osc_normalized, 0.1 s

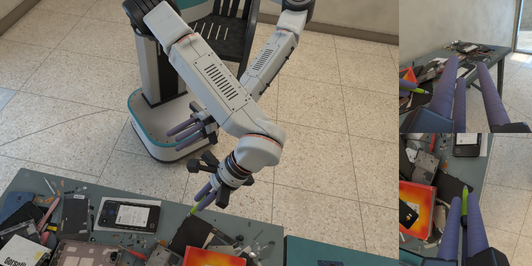R 786 -365 851, -10 -46 -88, -97 -14 18, 13. L 615 -340 902, 9 -100 0, -100 -9 2, 38. Camera 988 -550 1513, -47 36 -80, 55 84 6

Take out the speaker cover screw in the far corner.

[0.002, 0.005, 0.003, 0.000, 0.000, 0.000, 1.00, 0.000, 0.000, 0.000, 0.000, 0.000, 0.000, 0.35]
